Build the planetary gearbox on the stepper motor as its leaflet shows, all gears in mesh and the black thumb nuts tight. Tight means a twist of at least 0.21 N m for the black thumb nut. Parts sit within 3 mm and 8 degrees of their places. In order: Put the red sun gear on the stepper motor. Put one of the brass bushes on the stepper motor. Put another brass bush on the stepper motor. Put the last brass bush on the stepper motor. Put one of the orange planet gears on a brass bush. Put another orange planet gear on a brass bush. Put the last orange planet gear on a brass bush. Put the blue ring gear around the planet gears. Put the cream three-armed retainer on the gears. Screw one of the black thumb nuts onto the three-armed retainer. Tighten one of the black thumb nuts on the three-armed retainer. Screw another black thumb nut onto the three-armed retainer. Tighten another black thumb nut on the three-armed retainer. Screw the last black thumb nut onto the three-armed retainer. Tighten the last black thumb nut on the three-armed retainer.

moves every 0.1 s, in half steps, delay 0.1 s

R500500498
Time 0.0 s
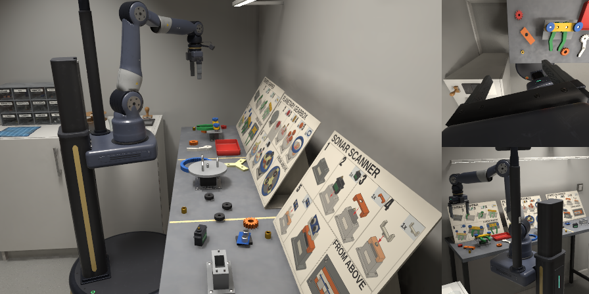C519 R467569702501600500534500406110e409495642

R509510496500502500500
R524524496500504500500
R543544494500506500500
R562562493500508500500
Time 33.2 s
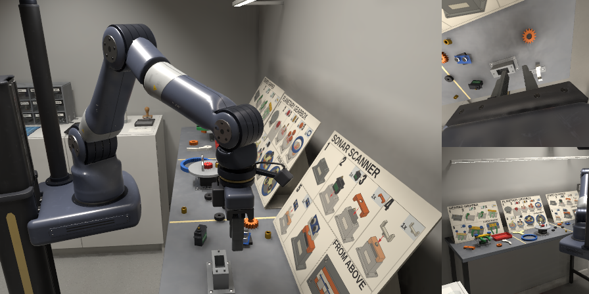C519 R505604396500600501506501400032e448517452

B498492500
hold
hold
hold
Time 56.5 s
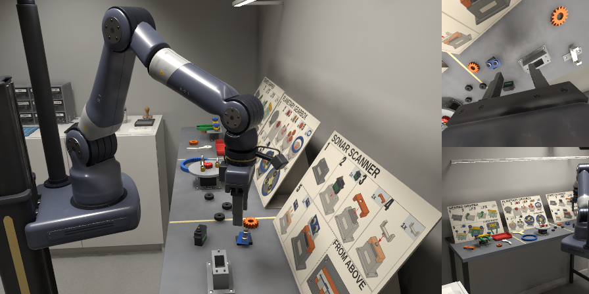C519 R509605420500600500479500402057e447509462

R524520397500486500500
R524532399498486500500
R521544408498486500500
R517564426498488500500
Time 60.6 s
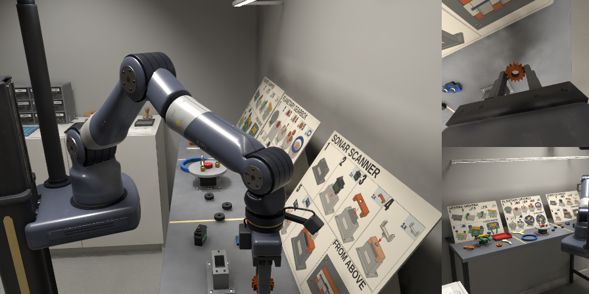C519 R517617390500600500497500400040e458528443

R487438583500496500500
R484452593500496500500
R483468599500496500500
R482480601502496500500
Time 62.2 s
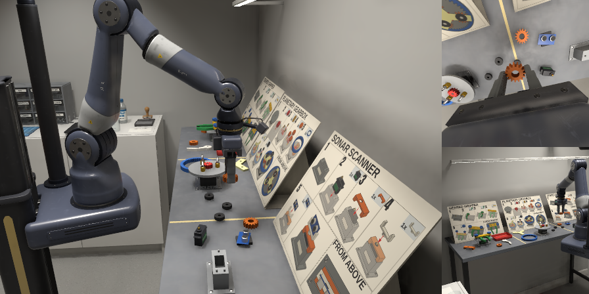C519 R504604473500600499510499400040e435499485

R482498603502496500500
R484498603500494500500
R484500601
R484500603502496500500
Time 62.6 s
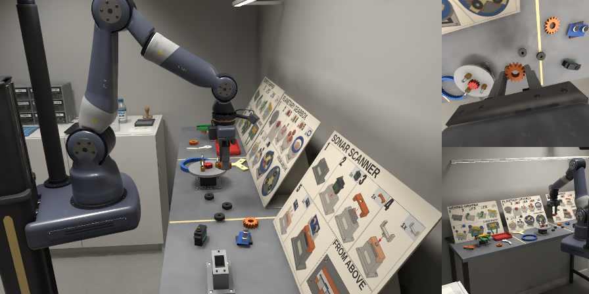C519 R500604496500600499513499401040e431497491

R484498601502496500500
R484500601502496500500
R485504599
R487508592502498500500
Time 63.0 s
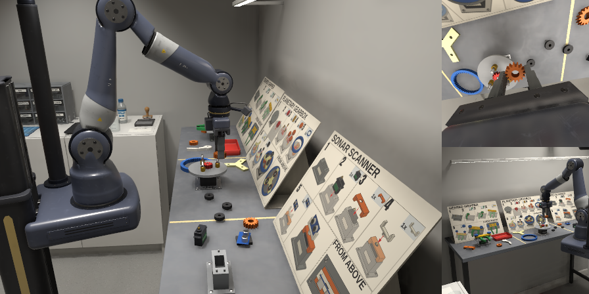C519 R496605518500600499516500401040e430497498

R491516566
R496522538
R498518516
R499510504
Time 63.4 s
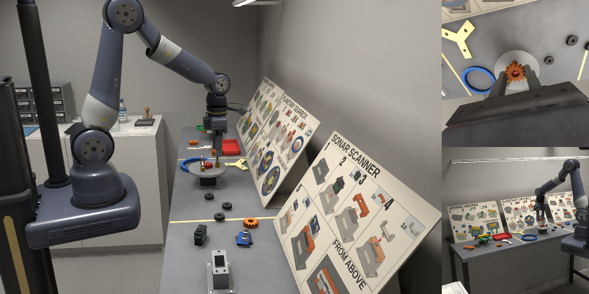C519 R495608531500600500517500401040e433499503

hold
R500502498
hold
hold
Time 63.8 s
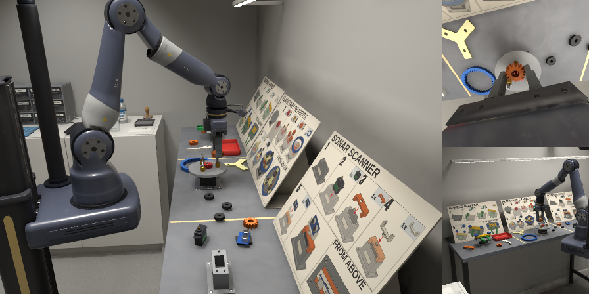C519 R495610531500600500517500401040e434499504

hold
hold
hold
R499498496
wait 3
R500500500
R500502500
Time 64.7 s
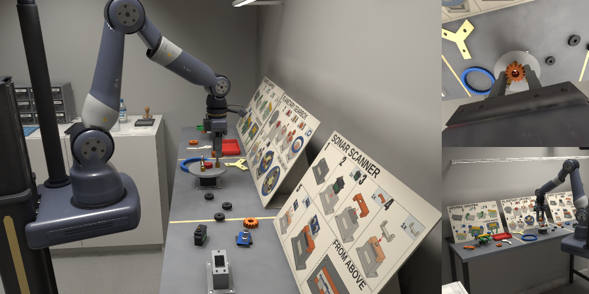C519 R495609531500600500517500401040e434499503

R500504500
R500506498
R499510498
R499512498
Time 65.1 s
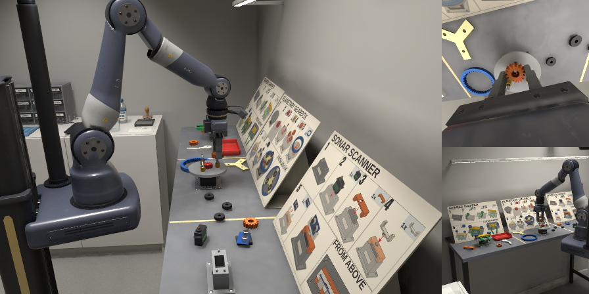C519 R495611531500600500517500401040e435499504

R500510500
R500510500
R498510500
R499510498
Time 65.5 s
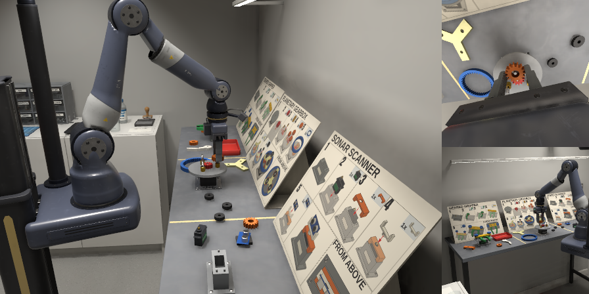C519 R495613531500600500517500401040e436500504

R499510498
R499512498
R498512500
R500510500
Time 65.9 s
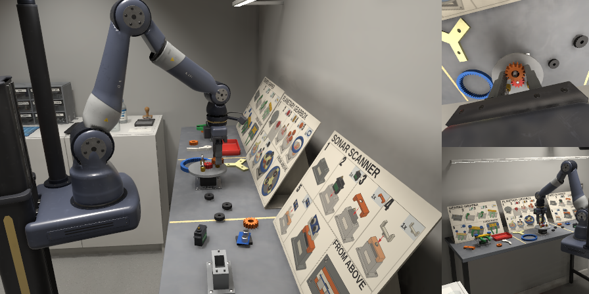C519 R495616531500600500517500401040e437500505

R500510498
R500510498
R498510500
R498510500
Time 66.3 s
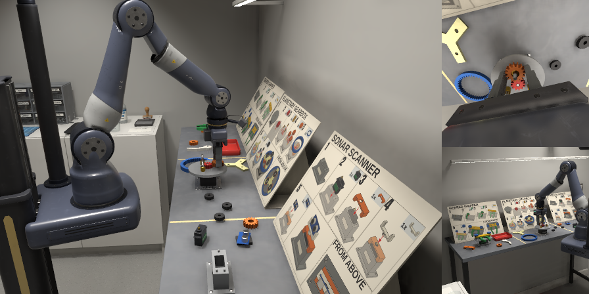C519 R495618531500600500517500401040e439501506

R500510498
R500506498
hold
hold
R500500498
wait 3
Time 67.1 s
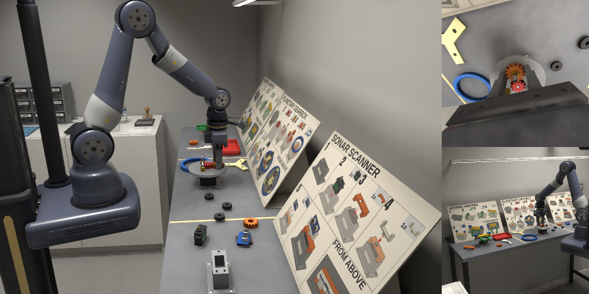C519 R495620531500600500517500401040e440502506

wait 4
R500500498500500500510
R500500498500500500508
hold
R498498500
R498494500
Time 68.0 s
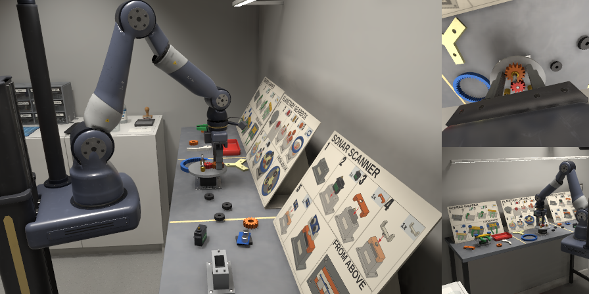C519 R495620531500600500517500401048e440502506

R498478500
R500460500
R500448498
R502444490500498500509
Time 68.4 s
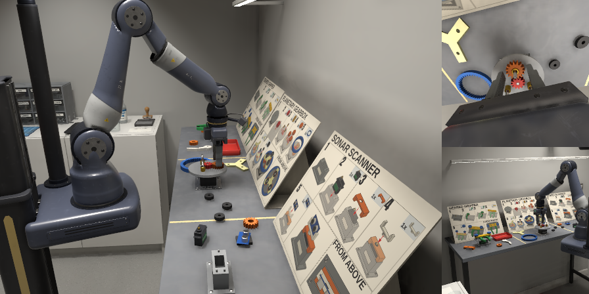C519 R495615531500600500517500401048e437500505

R509456463
R520470437500496500500
R528486414500492500500
R534494401500490500500
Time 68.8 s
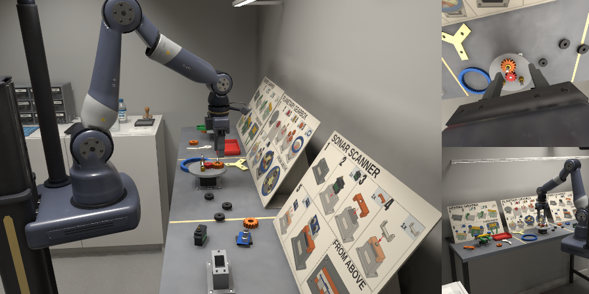C519 R497606524500600500518500402057e433498500

R535500397500488500500
R535500395498488500500
R535502397498488500500
R534508399500490500500
